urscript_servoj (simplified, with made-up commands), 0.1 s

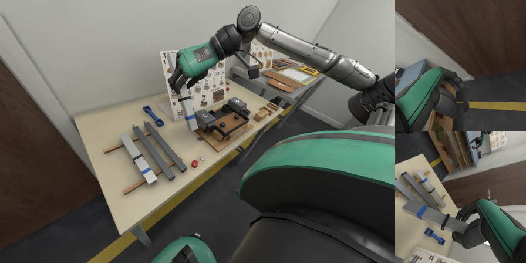R joints 45 103 -17 117 134 -58 -83, 474 -303 1003, 51 0 -86, 2 100 1, 23, tips 15 27 124, 24 65 125, 7 65 125, -10 43 56, -22 42 51. L joints -34 61 72 127 65 -86 33, 391 498 928, 0 -1 -100, -90 -45 1, 31, tips 15 -24 125, 24 -70 125, 6 -70 125, -10 -40 66, -21 -39 60. Torso joints 157. Base. Head -42 34. Camera 170 -59 1199, 46 -55 -69, -65 -74 16
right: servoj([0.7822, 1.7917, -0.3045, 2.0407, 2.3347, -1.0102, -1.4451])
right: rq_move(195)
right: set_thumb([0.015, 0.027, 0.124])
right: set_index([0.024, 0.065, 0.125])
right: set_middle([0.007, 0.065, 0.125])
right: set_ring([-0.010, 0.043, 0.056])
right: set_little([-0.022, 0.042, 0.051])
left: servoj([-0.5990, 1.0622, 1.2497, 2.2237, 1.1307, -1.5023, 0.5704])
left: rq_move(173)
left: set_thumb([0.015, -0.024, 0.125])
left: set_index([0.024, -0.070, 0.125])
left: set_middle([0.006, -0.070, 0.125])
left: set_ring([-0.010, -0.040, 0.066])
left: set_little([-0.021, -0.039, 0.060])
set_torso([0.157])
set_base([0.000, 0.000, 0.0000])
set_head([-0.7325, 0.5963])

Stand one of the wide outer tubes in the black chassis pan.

right: servoj([1.0444, 1.9254, -0.5824, 2.0135, 2.5097, -0.9576, -1.7052])
right: rq_move(234)
right: set_thumb([0.016, 0.047, 0.118])
right: set_index([0.023, 0.056, 0.122])
right: set_middle([0.006, 0.055, 0.121])
right: set_ring([-0.010, 0.043, 0.055])
right: set_little([-0.021, 0.042, 0.051])
left: servoj([-0.5990, 1.0619, 1.2499, 2.2251, 1.1303, -1.5027, 0.5709])
left: set_thumb([0.015, -0.023, 0.125])
left: set_ring([-0.009, -0.040, 0.066])
set_base([0.000, 0.000, -0.0002])
